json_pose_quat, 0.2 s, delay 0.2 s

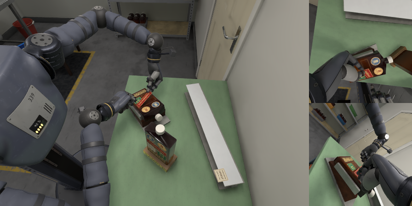R 352 189 126, 45 30 -84, 23 87 44, 0, tips 21 44 81, 18 48 125, 6 44 75, -10 40 66, -22 39 60. L 428 268 134, -40 -79 -47, -44 -28 85, 0, tips 15 -39 124, 17 -49 125, 7 -45 62, -10 -42 56, -22 -42 51. Camera 508 -240 726, -7 59 -80, 100 8 -3
{"right": {"position": [0.352, 0.189, 0.126], "rotation": [0.203, 0.164, 0.945, 0.196], "gripper": 0.000, "thumb": [0.021, 0.044, 0.081], "index": [0.018, 0.048, 0.125], "middle": [0.006, 0.044, 0.075], "ring": [-0.010, 0.040, 0.066], "little": [-0.022, 0.039, 0.060]}, "left": {"position": [0.428, 0.268, 0.134], "rotation": [0.514, 0.797, -0.312, -0.051], "gripper": 0.000, "thumb": [0.015, -0.039, 0.124], "index": [0.017, -0.049, 0.125], "middle": [0.007, -0.045, 0.062], "ring": [-0.010, -0.042, 0.056], "little": [-0.022, -0.042, 0.051]}}

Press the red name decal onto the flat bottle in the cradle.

{"right": {"index": [0.017, 0.049, 0.125], "middle": [0.006, 0.043, 0.075], "ring": [-0.010, 0.040, 0.067], "little": [-0.022, 0.038, 0.061]}, "left": {"position": [0.432, 0.267, 0.128], "rotation": [0.513, 0.798, -0.312, -0.052], "thumb": [0.016, -0.052, 0.119], "index": [0.019, -0.038, 0.120], "little": [-0.021, -0.041, 0.051]}}
